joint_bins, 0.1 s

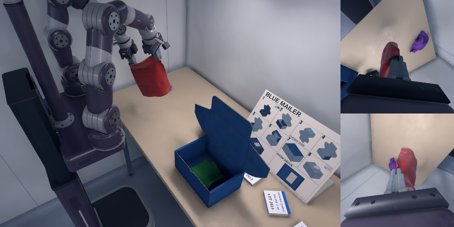R joints -35 12 2 104 0 36 -83, 436 70 385, 36 24 -90, -80 -41 -43, 2. L joints 2 -5 12 130 -5 28 -43, 364 209 304, 25 5 -97, 68 70 21, 2. Torso joints 811. Base. Camera -64 -870 951, 38 65 -66, 85 -53 -3

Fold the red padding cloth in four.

128 128 128 128 128 128 128 1 128 128 128 128 128 128 128 8 128 128 128 128
